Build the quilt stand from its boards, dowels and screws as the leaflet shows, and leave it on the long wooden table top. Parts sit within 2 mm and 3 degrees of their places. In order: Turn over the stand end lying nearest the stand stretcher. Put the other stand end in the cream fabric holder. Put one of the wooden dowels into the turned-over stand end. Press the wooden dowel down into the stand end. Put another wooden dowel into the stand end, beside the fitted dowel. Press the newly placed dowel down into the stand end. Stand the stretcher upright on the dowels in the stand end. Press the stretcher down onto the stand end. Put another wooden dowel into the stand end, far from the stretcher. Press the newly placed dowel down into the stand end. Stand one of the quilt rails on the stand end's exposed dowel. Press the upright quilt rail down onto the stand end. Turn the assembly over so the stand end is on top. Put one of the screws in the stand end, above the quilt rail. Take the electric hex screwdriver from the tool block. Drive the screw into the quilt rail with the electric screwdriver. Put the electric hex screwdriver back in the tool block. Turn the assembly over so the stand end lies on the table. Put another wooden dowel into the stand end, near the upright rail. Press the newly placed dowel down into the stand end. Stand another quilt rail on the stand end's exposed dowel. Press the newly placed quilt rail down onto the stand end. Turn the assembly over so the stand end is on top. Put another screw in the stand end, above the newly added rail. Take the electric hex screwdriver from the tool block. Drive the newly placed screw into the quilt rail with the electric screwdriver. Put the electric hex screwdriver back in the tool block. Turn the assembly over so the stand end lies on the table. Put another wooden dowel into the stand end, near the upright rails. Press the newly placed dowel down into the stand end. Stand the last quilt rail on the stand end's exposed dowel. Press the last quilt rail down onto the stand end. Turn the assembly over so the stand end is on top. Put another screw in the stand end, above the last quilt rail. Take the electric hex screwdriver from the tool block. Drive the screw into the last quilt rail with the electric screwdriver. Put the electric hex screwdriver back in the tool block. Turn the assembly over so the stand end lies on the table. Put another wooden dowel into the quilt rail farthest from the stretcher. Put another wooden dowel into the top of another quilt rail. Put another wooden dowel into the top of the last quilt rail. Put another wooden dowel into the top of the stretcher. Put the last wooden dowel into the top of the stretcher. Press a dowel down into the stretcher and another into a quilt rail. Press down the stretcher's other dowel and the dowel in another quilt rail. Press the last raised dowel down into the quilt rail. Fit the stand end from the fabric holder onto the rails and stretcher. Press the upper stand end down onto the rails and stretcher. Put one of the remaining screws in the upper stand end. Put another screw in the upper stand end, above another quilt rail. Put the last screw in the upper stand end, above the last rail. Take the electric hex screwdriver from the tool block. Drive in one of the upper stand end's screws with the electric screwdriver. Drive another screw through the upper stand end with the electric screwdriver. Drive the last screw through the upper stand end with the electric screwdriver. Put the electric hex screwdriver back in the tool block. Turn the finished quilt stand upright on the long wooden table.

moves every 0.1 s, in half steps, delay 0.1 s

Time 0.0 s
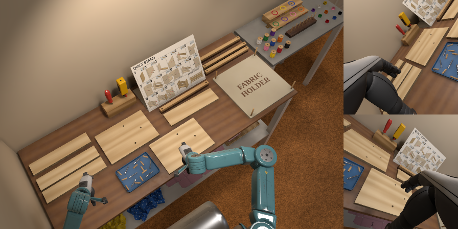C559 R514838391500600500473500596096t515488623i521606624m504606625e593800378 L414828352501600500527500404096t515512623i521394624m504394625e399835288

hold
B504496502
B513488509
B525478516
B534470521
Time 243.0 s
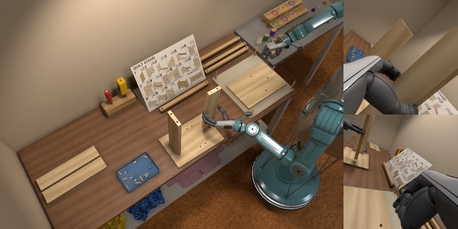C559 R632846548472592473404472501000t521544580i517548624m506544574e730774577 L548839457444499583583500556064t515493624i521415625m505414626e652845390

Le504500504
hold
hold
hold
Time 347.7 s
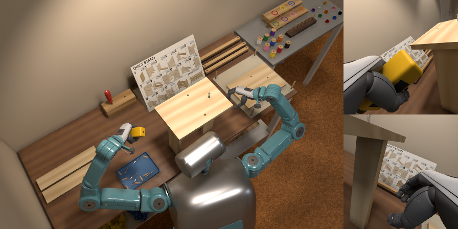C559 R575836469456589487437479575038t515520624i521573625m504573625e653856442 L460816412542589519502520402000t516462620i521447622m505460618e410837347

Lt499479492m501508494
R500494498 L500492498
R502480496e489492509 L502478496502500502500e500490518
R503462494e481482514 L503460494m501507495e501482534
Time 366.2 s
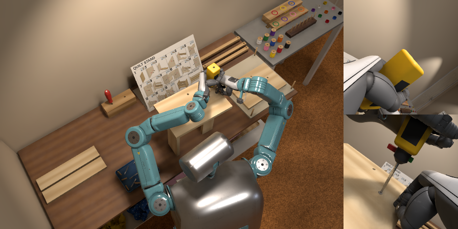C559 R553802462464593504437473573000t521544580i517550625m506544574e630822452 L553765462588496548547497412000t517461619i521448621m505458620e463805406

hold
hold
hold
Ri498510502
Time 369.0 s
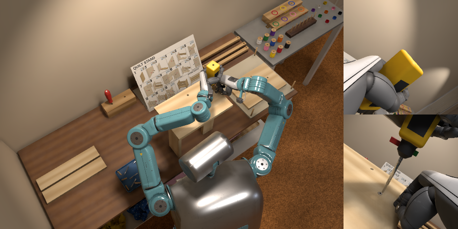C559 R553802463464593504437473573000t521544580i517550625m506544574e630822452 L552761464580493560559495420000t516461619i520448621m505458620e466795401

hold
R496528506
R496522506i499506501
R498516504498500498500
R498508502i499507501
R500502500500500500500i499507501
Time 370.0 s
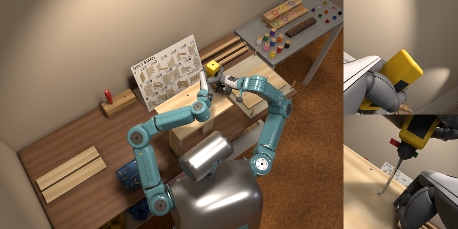C559 R552801463464593504437473573000t521544580i517553626m506544574e628820452 L552761464580493560559495420000t516461619i520448621m505458620e466795401

R500492500i500497499
R500498502i501495499
Ri501496499
hold
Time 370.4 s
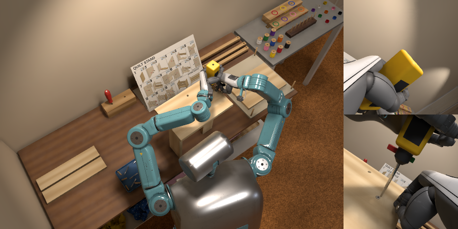C559 R552799463464593504437473573000t521544580i517548625m506544574e628819452 L552761464580493560559495420000t516461619i520448621m505458620e466795401

Ri500499500
hold
R500500500
R500488500 L498486500
R502472498 L494470497498502500500
R502466498 L482464474500498500500
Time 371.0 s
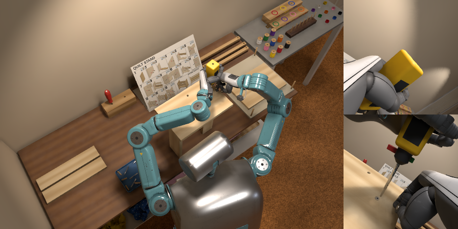C559 R553796463464593504437473573000t521544580i517548625m506544574e627817452 L552758464580493559559494419000t516461619i520448621m505458620e467794400

R500472498 L466468449500494502500
R498484498 L450474423500490502500
L439480411498488502500
R500500500 L434484404500488502500
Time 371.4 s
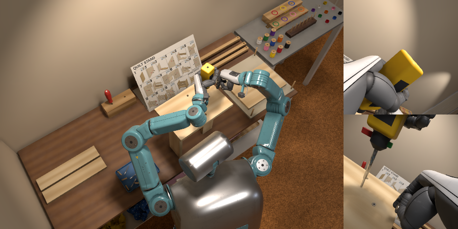C559 R553792463464593504437473573000t521544580i517548625m506544574e625814451 L542753450576493564564494423000t516461619i520448621m505458620e459789393

L434484408500488502500
L425488439498484500500
L414492479498478500500t504476489m500505498
L402498514498474500500
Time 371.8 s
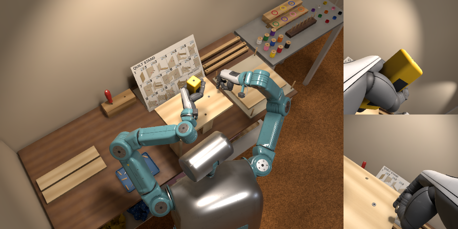C559 R553792463464593504437473573000t521544580i517548625m506544574e625814451 L523750438566493574574495433000t517460619i520448621m505458620e449787384

L397500533498470502500
L394500541500470502500
L396500543500470500500
L396500543500468500500
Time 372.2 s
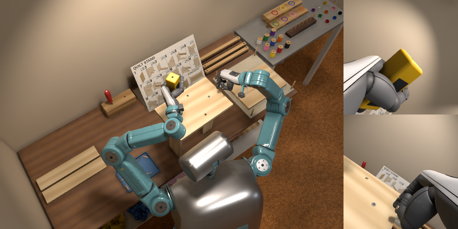C559 R553792463464593504437473573000t521544580i517548625m506544574e625815451 L503750446552493585585495448000t517460619i520448621m505458620e441791380

L396498541498468500500
L396498541498468500500
L396500541500470500500
L396500543500470502500
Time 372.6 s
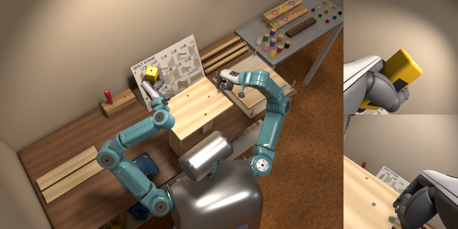C559 R553792463464593504437473573000t521544580i517548625m506544574e625815451 L481750455531493595595494468000t517460619i520448621m505458620e436794378

L396500543500468500500
L398498541500468500500
L398500541500470500500
L398500543498470500500t502477489m500505496
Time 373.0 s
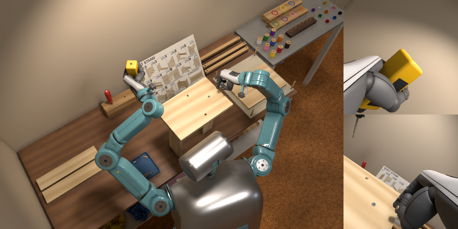C559 R553792463464593504437473573000t521544580i517548625m506544574e625815451 L455750466507493600600495493000t517460619i520448621m505458620e434796379

L398500543500468500500
L400498544500468500500
L402500544500470500500
L422524545500476500500e510508521
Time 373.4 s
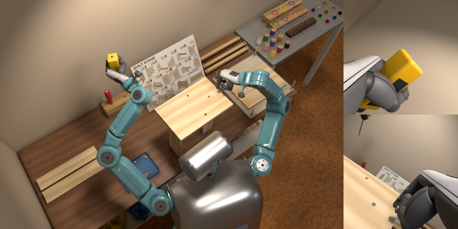C559 R553792463464593504437473573000t521544580i517548625m506544574e625815451 L435750474487493599599494512000t517460619i520448621m505459619e436798382

L452554548500484500500e503512514
L477580552500490500500m500504499e499520516
L489596553500492500500e499520516
L495604554498494500500e502518518
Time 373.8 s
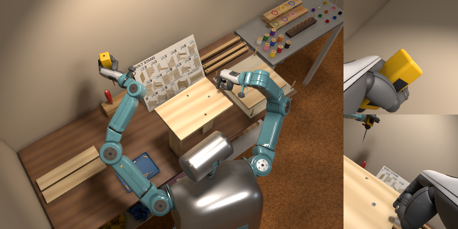C559 R553792463464593504437473573000t521544580i517548625m506544574e625814451 L428766485478493597598495521000t517460619i520448621m505458620e436801386

L496602552498496500500e506516521
L496604552498496500500e512514523
L496604552500496500500e520510528
L496602552498496500500e529506533
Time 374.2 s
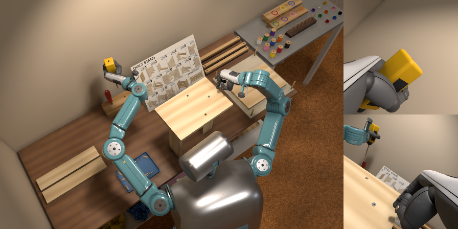C559 R553792463464593504437473573000t521544580i517548625m506544574e625814451 L426788496475492597597495525000t517460619i520448621m505458620e438804391

L496600552498496498500m500505497e531520541
L496600552498494498500e532536547
L496604552498494500500e540538550
L496602552
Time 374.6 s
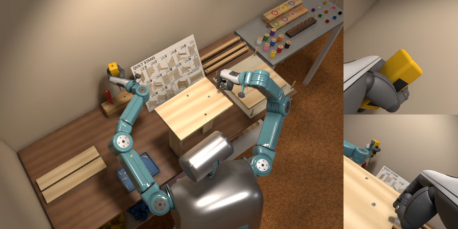C559 R553792463465593504437473573000t521544580i517548625m506544574e625814451 L425810507472493596596495528000t517460619i520448621m505458620e446811400

L496600552500496500500
L496590542
L499576532498496500500
L498552518
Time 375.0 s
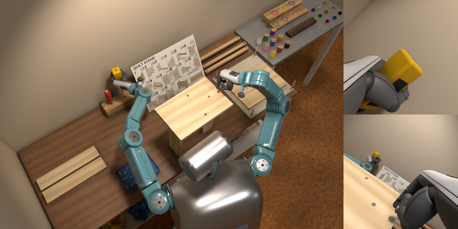C559 R553792463465593504437473573000t521544580i517548625m506544574e625814451 L424829516469492595595495530000t517460619i520448621m505458620e454824409

L499536508
L500518500
hold
L500498500
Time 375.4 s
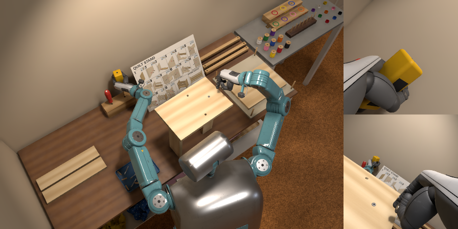C559 R553792463464593504437473573000t521544580i517548625m506544574e625814451 L424834517469493595595495531000t517460619i520448621m505458620e455827411

hold
hold
L502500500502504498500
L502502502502508496500
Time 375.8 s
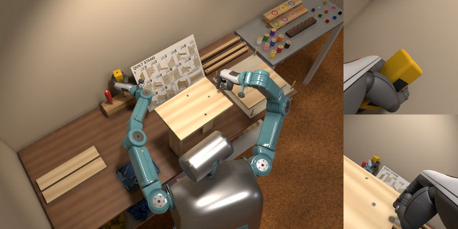C559 R553792463464593504437473573000t521544580i517548625m506544574e625815451 L424834517470492595595494530000t517460619i520448621m505458620e455827411

L502502502
L504498502498502500500
L506498501
L504498500496500500500
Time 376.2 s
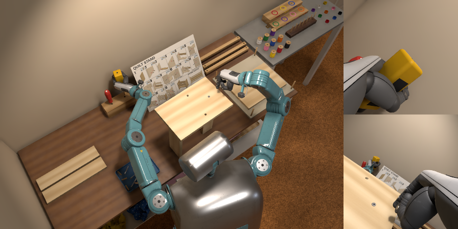C559 R553792463464593504437473573000t521544580i517548625m506544574e625815451 L425834518472492596596493528000t517460619i520448621m505458620e454827410

hold
hold
Lt502478490
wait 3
L500498498
L502496496
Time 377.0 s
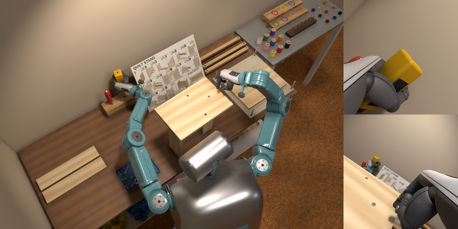C559 R553792463464593504437473573000t521544580i517548625m506544574e625815451 L425834518472493596596493528000t517460619i520448621m505458620e454827410

L503494494
hold
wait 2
L500498500498500502500
hold
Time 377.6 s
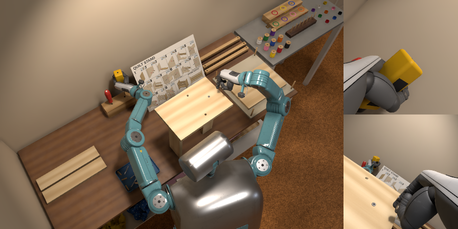C559 R553792463464593504437473573000t521544580i517548625m506544574e625815451 L426834517472493596596493528000t517460619i520448621m505458620e453826410

L502498500496500502500
L502500500496500502500
L502500500496500502500
L500500500496500502500
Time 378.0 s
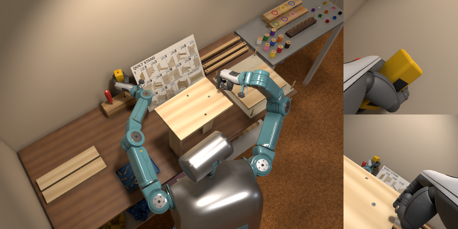C559 R553792463464593504437473573000t521544580i517548625m506544574e625815451 L426834517472495596596496528000t517460619i520448621m505458620e454826410

L500498498
hold
hold
hold
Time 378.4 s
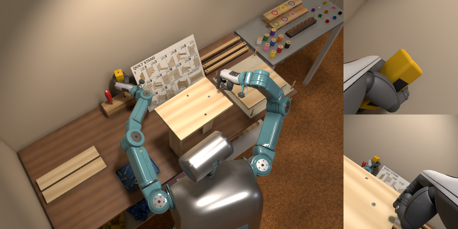C559 R553792463464593504437473573000t521544580i517548625m506544574e625815451 L426834517472496596596497528000t517460619i520448621m505458620e453826410

L500500500
L500502500
L502506500500500502500
L502508500i499520490m500505496
L500510500
L500510500
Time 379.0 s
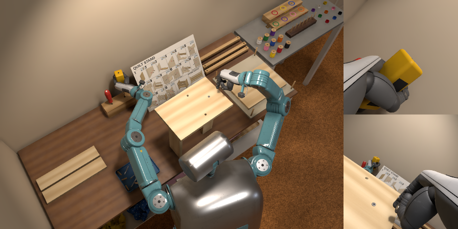C559 R553792463464593504437473573000t521544580i517548625m506544574e625815451 L426836517472495596596497528000t517460619i521449621m505459619e454827410

L500510500
L502510500
L500510500
L500510500
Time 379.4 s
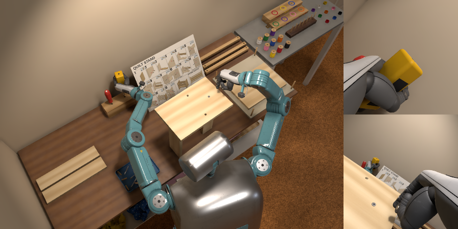C559 R553792463464593504437473573000t521544580i517548625m506544574e625815451 L426838517472495596596497528000t517460619i521449621m505459618e454828410

L500510500t501478491m500504499
hold
hold
hold
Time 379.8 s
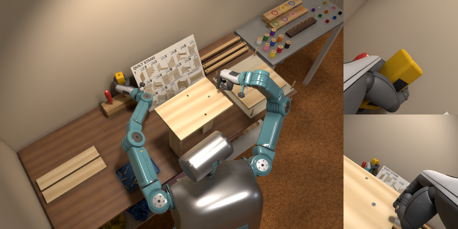C559 R553792463464593504437473573000t521544580i517548625m506544574e625815451 L426840517472495596596497528000t516460619i521449621m505458620e454829410

L502506498498500498500m500506496
L502514498
L502522498
L500524500500500498500
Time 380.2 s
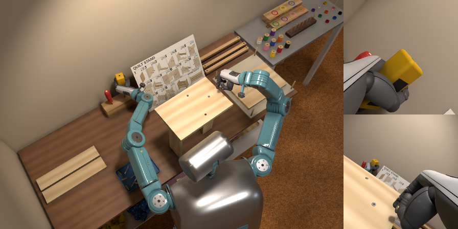C559 R553792463464593504437473573000t521544580i517548625m506544574e625815451 L426843517472496596596497528000t516460619i521449621m505458619e454830411

L500526500
L500526500
L502524500
L502522500
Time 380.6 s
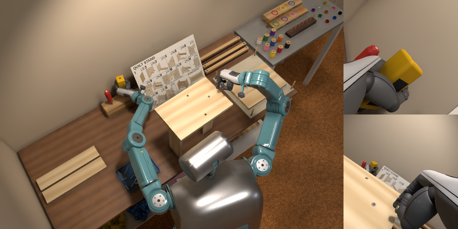C559 R553792463464593504437473573000t521544580i517548625m506544574e625815451 L426848517472495596596496528000t516460619i521449621m505458619e454834411

L500520500
L500514498
L500508498
Lt502477490m500505498
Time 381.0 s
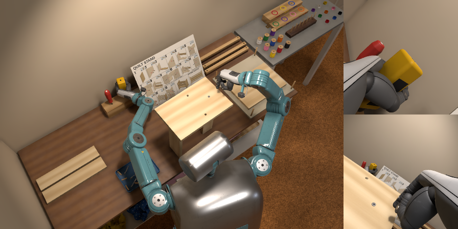C559 R553792463464593504437473573000t521544580i517548625m506544574e625814451 L426852517472495596596496528000t516460619i521449621m505458619e455835411

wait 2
Lt501488496i499510496m500503498
Lt500501500i500501500m500500499
Li500499500m500499500
Lt500501500i501500500m500499500
Lt500501500i500500499m500498500
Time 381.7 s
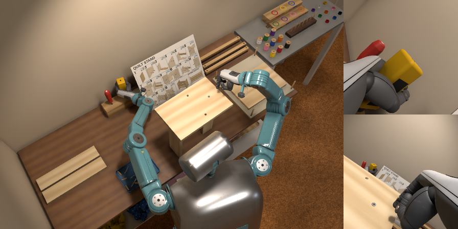C559 R553792463464593504437473573000t521544580i517548625m506544574e625815451 L426852517472495596596496528000t517463619i521446622m505457620e455836411

Lt500502501i500498500m500496501
L500498500500500500500t499513503i500487502m500483503
Lt499524504i500476503m500468504
Lt499531503i500469502m500470504
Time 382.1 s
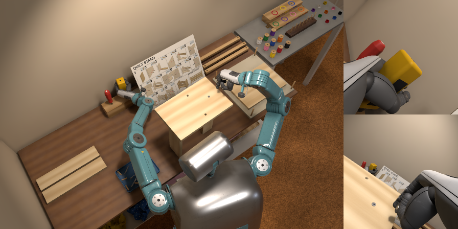C559 R553792463464593504437473573000t521544580i517548625m506544574e625814451 L426851517472495596596496528024t516475622i521433624m505439623e455835411

Li500478501m499476502
Lt500510500i500491500m499487501
Lt500500501i500500501
Lt500497500m500497500
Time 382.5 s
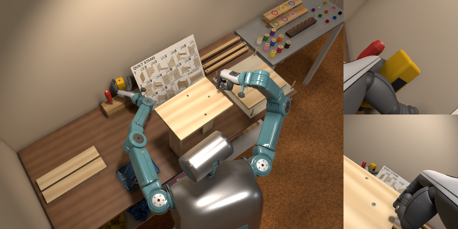C559 R553792463464593504437473573000t521544580i517548625m506544574e625815451 L426851517472495596596496528067t515495624i521412625m504416625e455835411

Li500501500
Lt500499500
hold
hold
L503502490
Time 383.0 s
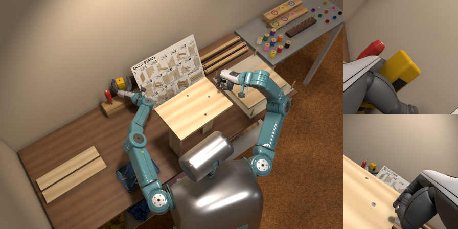C559 R553792463464593504437473573000t521544580i517548625m506544574e625815451 L426851517472495596596496528064t515493624i521414625m504414625e455835411

L506500480
L506484480
L503466486
L501448492
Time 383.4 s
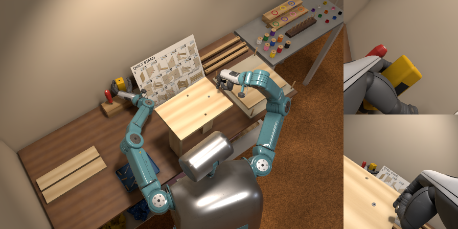C559 R553792463464593504437473573000t521544580i517548625m506544574e625815451 L427848513472495596596496528064t515493624i521414625m504414625e451831409

L500438498
L500434500
L500436500
L500442500
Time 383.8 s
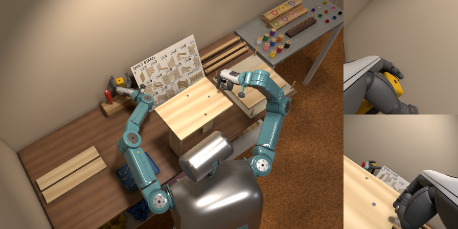C559 R553792463464593504437473573000t521544580i517548625m506544574e625815451 L427835513472495596596496528064t515493624i521414625m504414625e449824407

L500452500
L500466500
L500478500
hold
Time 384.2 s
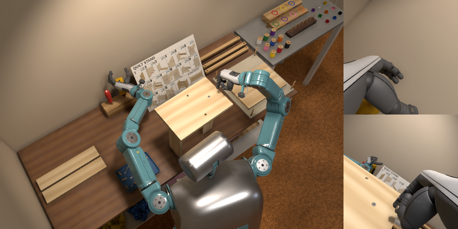C559 R553792463464593504437473573000t521544580i517548625m506544574e625815451 L427827513472496596596496528064t515493624i521414625m504414625e450820406

L498496500
hold
hold
hold
R512490503498498502500 L503492484496508506500e478476478
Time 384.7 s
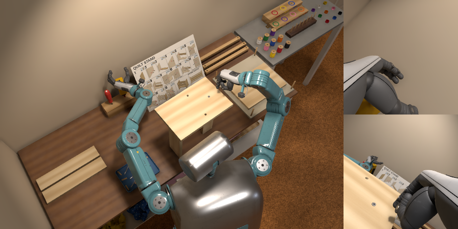C559 R553792463464593504437473573000t521544580i517548625m506544574e625815451 L427827513472495596596496528064t515493624i521414625m504414625e449820406

R527480508496498504500 L505482466491516511500
R543470512492498505500e530484480 L507468444485524515500
R553464515490498505500e534482477 L510462431480530518500
R563456517487498507500 L513454421476536524500
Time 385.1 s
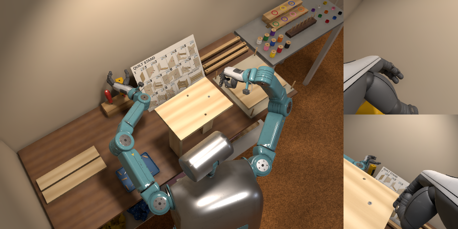C559 R559788465462592499437474573000t521544580i517548625m506544574e630812448 L429822505485501599599506515064t515493624i521414625m504414625e437810393

R565454518485498507500e516478481 L515454417474540526500
R559460517487498507500e518476479 L515452415474540526500e430478376
R549466512490500505500e511478483 L517450413474540526500e432506376
R533476509494500503500 L515448415476542526500e442522383
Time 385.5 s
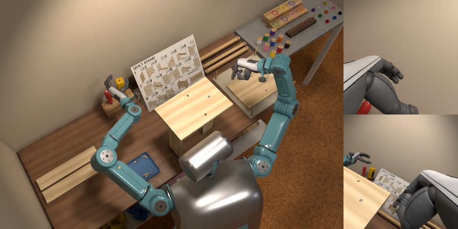C559 R572779468457590490437478574000t521544580i517548625m506544574e633807445 L433813487510519598596524485064t515493624i521414625m504414625e423805368

R519486508496500502500 L515450417476542526500e455526390
R510494505 L515448417474542526500e470522403
L517446417474542526500e481520418
R500498500500500500500 L517444417476542526500e487518437
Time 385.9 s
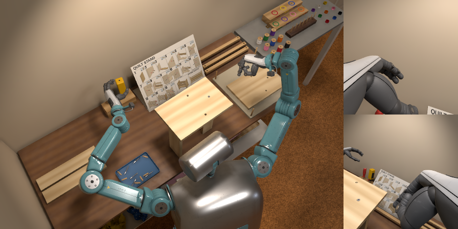C559 R575776469456589487437479575000t521544580i517548625m506544574e633806444 L437803469532540586581535453064t515493624i521414625m504414625e416809348

R500500500 L517446419476542528500e492516457
L519448419476542528500e494516479
L521450419474542528500e496510498
L521452421474542528500e501498512
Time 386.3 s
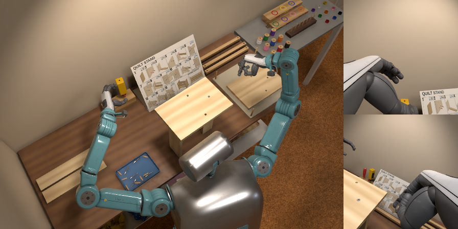C559 R576776468456589487437479575000t521544580i517548625m506544574e633806444 L441793451545560566556538427064t515493624i521414625m504414625e415812342

L523450420474542528500e506484523
L525450420474542528500e513470531
L525452422474540526500e517466538
L522458432476536522500
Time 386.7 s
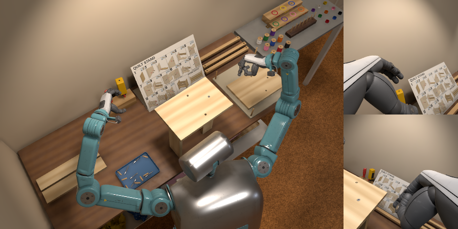C559 R576776469456589487437479575000t521544580i517548625m506544574e633806444 L445783433547579539525531408064t515493624i521414625m504414625e417808348

L517466445480530518500
L511476461487520515500e518472524
L506486474491512509500e512484521
L503494488496506504500
